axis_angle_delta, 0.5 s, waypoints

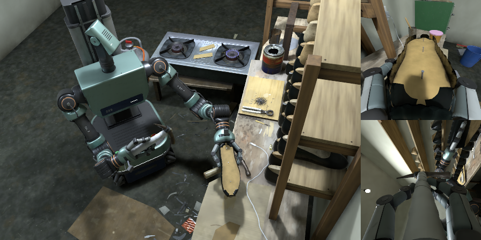R 505 20 225, 13 92 37, 5 37 -93, 18, tips 0 -17 145, 12 20 146, -12 18 147. L 707 281 136, 88 -36 -32, -37 -93 1, 56, tips 0 36 145, 12 -40 146, -12 -34 146. Camera 1352 -122 1281, -63 22 -75, 43 90 -10

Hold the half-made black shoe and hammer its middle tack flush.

right position: 10.1 1.4 -1.3; rotation: 0.32 -0.12 -0.94 11.6; gripper: 0.4; thumb: 0.0 2.0 -0.9; index: 0.0 -2.0 -0.8; middle: 0.0 -2.0 -0.8
left position: 6.7 -6.6 -3.2; rotation: -0.34 -0.89 -0.31 10.7; gripper: 4.1; thumb: 0.0 -2.5 -0.7; index: 0.0 2.0 -0.3; middle: 0.0 2.1 -0.5
